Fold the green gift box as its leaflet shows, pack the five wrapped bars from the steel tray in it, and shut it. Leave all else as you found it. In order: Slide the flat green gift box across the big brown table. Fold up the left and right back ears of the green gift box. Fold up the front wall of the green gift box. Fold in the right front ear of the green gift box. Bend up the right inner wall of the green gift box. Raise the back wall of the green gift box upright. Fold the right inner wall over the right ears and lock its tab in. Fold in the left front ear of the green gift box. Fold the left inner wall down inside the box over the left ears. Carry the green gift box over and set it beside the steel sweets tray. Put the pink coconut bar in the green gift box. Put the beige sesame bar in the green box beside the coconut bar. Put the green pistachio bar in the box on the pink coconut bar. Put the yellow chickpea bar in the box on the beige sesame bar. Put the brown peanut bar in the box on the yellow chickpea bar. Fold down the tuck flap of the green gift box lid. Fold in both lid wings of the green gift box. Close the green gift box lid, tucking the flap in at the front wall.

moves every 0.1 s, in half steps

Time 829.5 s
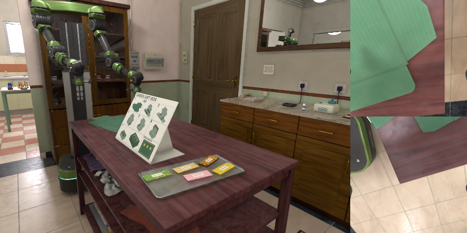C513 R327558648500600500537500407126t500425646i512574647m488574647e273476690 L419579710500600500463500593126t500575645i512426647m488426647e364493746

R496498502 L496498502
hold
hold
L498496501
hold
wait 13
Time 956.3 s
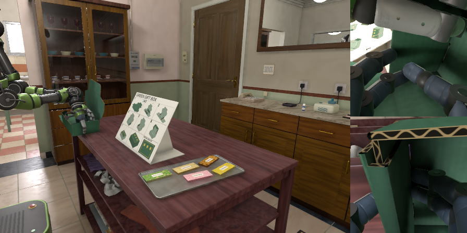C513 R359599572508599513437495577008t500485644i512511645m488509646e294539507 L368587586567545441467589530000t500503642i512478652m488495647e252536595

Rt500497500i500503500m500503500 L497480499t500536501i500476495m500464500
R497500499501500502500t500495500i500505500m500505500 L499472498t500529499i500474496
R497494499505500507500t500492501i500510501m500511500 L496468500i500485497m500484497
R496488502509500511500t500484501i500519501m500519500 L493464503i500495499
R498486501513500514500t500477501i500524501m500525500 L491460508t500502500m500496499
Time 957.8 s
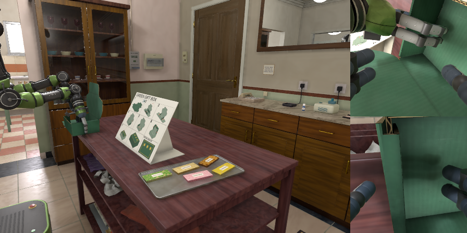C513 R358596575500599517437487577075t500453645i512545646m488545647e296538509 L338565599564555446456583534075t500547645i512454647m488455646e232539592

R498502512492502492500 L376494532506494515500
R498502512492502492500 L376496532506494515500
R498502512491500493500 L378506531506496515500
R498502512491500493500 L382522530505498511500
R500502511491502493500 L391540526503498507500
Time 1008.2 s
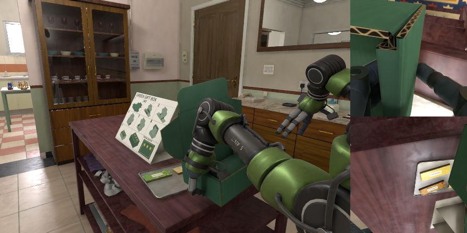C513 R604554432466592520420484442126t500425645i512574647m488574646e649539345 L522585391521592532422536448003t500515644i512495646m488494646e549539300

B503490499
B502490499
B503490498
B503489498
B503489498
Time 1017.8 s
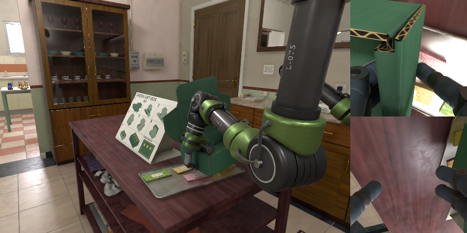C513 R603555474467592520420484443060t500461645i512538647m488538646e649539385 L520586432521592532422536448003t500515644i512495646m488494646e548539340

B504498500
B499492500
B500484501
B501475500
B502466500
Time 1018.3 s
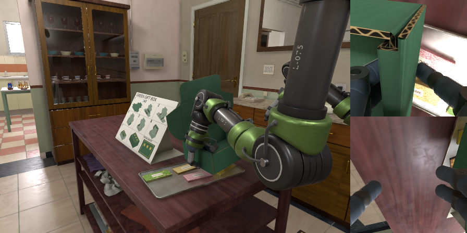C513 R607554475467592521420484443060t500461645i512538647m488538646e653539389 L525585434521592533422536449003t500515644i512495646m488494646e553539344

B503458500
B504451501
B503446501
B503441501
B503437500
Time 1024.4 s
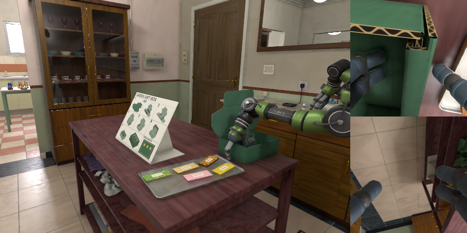C513 R695554538467592520420484442060t500461645i512538647m488538646e740539451 L569599483500599516415509449052t500536645i512466646m488467647e634538412

L500466500
L498440501501500497500t500499500
L496422502500498491500t500497500
L494414502502496484500
L491410504502496480500
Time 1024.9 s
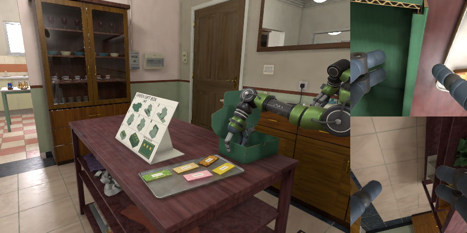C513 R695554538467592520420484442060t500461645i512538647m488538646e740539451 L569589483503599517415511448051t500535645i512467646m488467647e632538414

L481422497500496480500
L463446485501498487500
L458478479
L464506478
L478522484499500498500
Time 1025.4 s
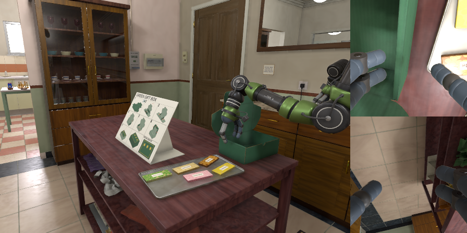C513 R695554538467592520420484442060t500461645i512538647m488538646e740539451 L563577481513598517418520446050t500534645i512467646m488467647e626537418

L490530491
L496534495
L500534500
L502528499
L504518498
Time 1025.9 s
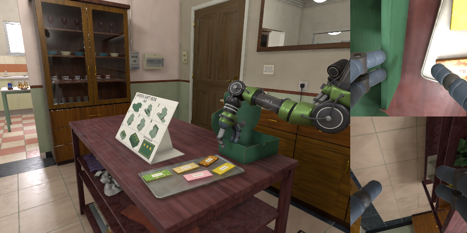C513 R695554538467592520420484442060t500461645i512538647m488538646e740539451 L561582480514598517418521446050t500534645i512466646m488467646e626536417

hold
hold
L500502496i500502501
L496474491
L486460478500486504500
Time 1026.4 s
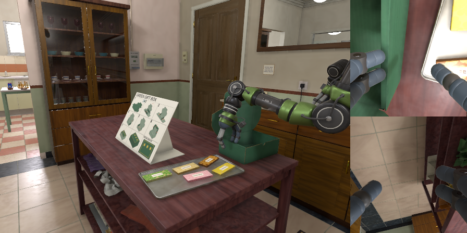C513 R695555538467592520420484442060t500461645i512538647m488538646e740539451 L561582480514597518418522446051t500534645i512466647m488467647e626537417

L472462460501466508500
L462480442502446510500
L453496431503438512500
L448504426505434511500i500499500
L446510425505434511500
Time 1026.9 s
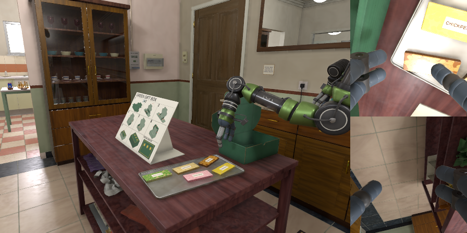C513 R695554538467592520420484442060t500461645i512538647m488538646e740539451 L552577469500597523441518422050t500534645i512468647m488467647e626537414

L446512425504434509500
L446512425502434510500
L446512425503434512500
L447512427503434512500
L447512427505434511500
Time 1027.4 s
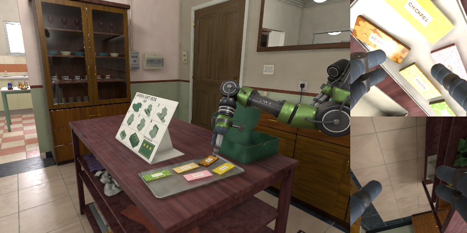C513 R695554538467592520420484442060t500461645i512538647m488538646e740539451 L539579453482596521484519403050t500534645i512467647m488467647e624537412

L445512428505434511500
L454508439502446510500
L473506464501468506500
hold
L500502496
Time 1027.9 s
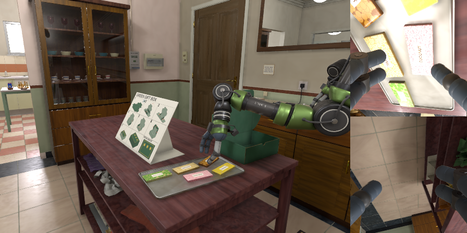C513 R695554538467592520420484442060t500461645i512538647m488538646e740539451 L530581442470594515516521403050t500534645i512467647m488467647e620536411

hold
hold
L502504499507488506500t500504500i500496500m500496500
L502506499515476513500
L501508497521468517500
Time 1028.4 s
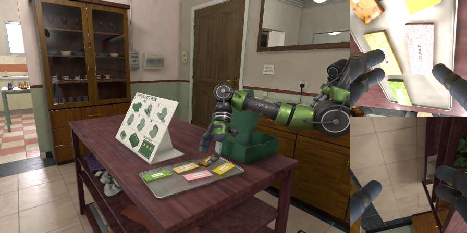C513 R695554538467592520420484442060t500461645i512538647m488538646e740539451 L530581442466593516521524405055t500537645i512465647m488465647e622537411

L501506497521466519500
L501506497523464518500
L502508499522462516500
L502508499522462516500
L502510499522462515500
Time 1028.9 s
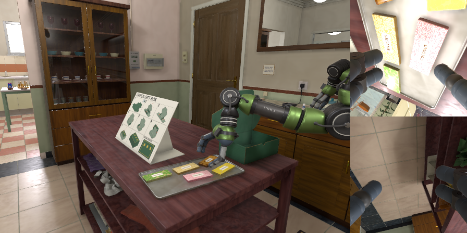C513 R695554538467592520420484442060t500461645i512538647m488538646e740539451 L530583442450584520541543419058t500538645i512463647m488463647e627538407

L501508497522462515500
L501508497522462515500
L501508497523462512500
L502508499523462512500
L502508499522462510500
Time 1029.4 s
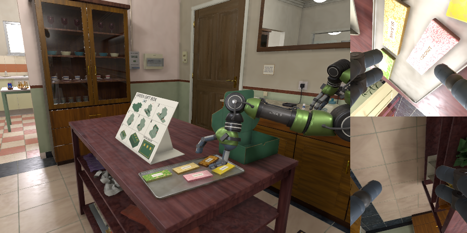C513 R695554538467592520420484442060t500461645i512538647m488538646e740539451 L529584442437576516556559442058t500538645i512463647m488463647e632539405

L500508500522462510500
L500508500521460508500
L500508500523460507500
L502508499522460506500
L502508499522460506500
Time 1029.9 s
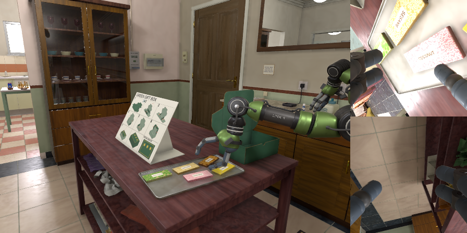C513 R695554538467592520420484442060t500461645i512538647m488538646e740539451 L529585442429570508565570470058t500538645i512463647m488463647e634539404

L500508500521460504500
L498506501521460504500
L498506501521460504500
L498506501521460504500
L500506500522460501500
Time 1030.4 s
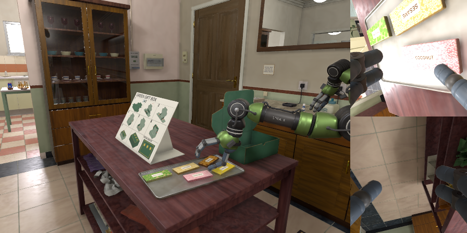C513 R695554538467592520420484442060t500461645i512538647m488538646e740539451 L528587442426567496567574502058t500538645i512463647m488463647e635539404

L500506500522460499500
L500506500522460499500
L497506499522460499500
L497506499522460499500
L497506499523460497500
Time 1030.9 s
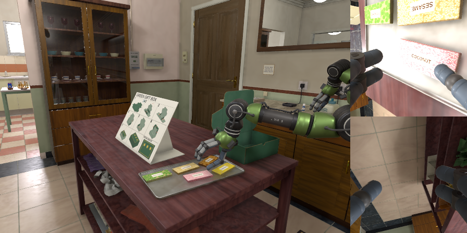C513 R695554538467592520420484442060t500461645i512538647m488538646e740539451 L528588442429569485562571534058t500538645i512463647m488463647e633539405

L500506500522460495500
L498506501522460495500
L498506501522460495500
L497504499522462495500
L497504499523462492500
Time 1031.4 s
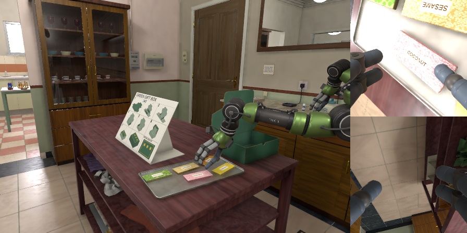C513 R695554538467592520420484442060t500461645i512538647m488538646e740539451 L527589442438575477550561562058t500538645i512463647m488463647e631539406

L499504498522462490500
L497506497522460490500
L497506499522460490500
L497506499522460490500
L497504499522462490500
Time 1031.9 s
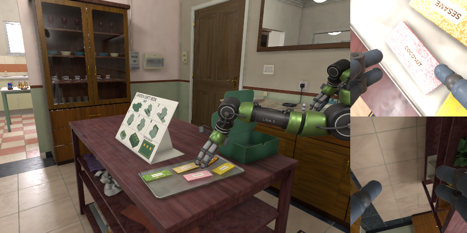C513 R695554538467592520420484442060t500461645i512538647m488538646e740539451 L527590442451583473532546583058t500538645i512463647m488463647e627538407

L497504497521462489500
L497504499521462489500
L497504497522462486500
L497504497522462486500
L498506496522462486500
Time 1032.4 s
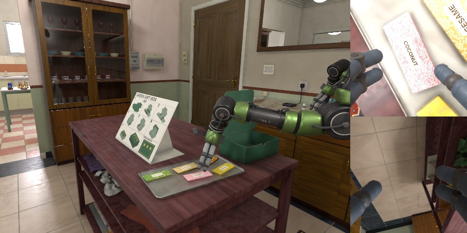C513 R695554538467592520420484442060t500461645i512538647m488538646e740539451 L526591442466590475512531594058t500538645i512463647m488463647e623537407

L499506498522464486500
L498504496522464486500
L497504499524464485500
L497506497523464483500
L497506497521466484500
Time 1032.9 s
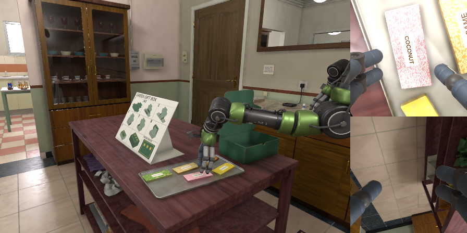C513 R695554538467592520420484442060t500461645i512538647m488538646e740539451 L526592441482597483488515598058t500538645i512463647m488463647e620537407

L498502496515476489500
hold
hold
hold
hold
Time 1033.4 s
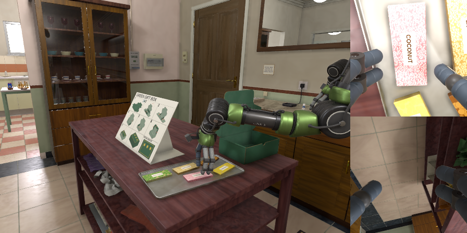C513 R695554538467592520420484442060t500461645i512538647m488538646e740539451 L526593441490599490476508597058t500538645i512463647m488463647e619536407

L502504499508488494500
L499508498515478489500
L497516497518472486500
L497524497516476487500
L498532496
